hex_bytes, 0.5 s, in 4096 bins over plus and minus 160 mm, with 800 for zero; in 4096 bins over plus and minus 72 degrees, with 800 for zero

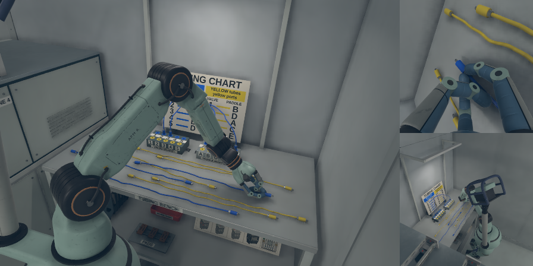R 272 688 766, 71 63 -30, -58 77 25, 15, tips 0 28 102, 9 0 143, -9 1 143. Base. Camera 712, 2 49 87, 100 -4 0

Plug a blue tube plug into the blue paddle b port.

6A48DB2EA6157E1984FF4800800800800800800800800800800800800
